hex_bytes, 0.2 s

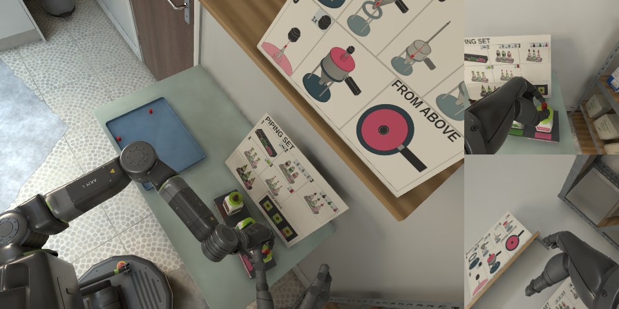R 171 514 43, 21 -11 97, 94 -26 -23, 96, tips 15 -12 123, 21 106 124, 4 106 125, -13 107 122, -28 104 102. L 218 868 108, 42 83 -37, -63 -2 -77, 7, tips 16 -32 125, 16 -64 125, 6 -45 63, -10 -43 56, -22 -42 51. Base. Camera 1067, 11 89 44, 99 -13 0

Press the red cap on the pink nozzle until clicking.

80080080080080080000080080080080080080080080080080080080080080080085180E78D800800800D307FF8488008007C480080180D83480A8248347FB80D828800800800
